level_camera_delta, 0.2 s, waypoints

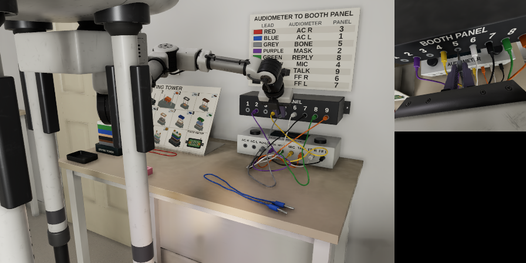R 304 243 1168, 34 73 59, 87 0 -50, 12. Base. Camera 438, 0 26 97, 100 1 0

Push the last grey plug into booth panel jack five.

R503500505500500500488 B500500500
